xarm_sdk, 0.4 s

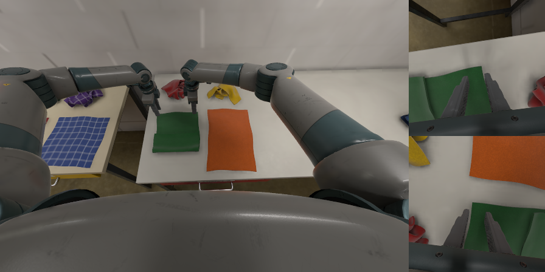R 657 60 873, 0 0 -100, -100 -5 0, 34. L 641 273 872, 0 0 -100, 100 4 0, 34. Base. Head 0 62. Camera 122 2 1546, 47 0 -89, 0 -100 0
right.set_servo_cartesian([656.7, 59.9, 873.1, 180.0, 0.0, -87.3])
right.set_gripper_position(226)
left.set_servo_cartesian([641.3, 272.8, 872.0, -180.0, -0.1, 92.1])
left.set_gripper_position(227)
base.move(0.0, 0.0, 0.0)
head.move(0.0, 62.0)

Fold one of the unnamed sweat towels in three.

right.set_servo_cartesian([655.4, 59.8, 846.0, 180.4, 0.0, -87.8])
left.set_servo_cartesian([642.4, 272.6, 845.3, -180.0, -0.1, 92.1])
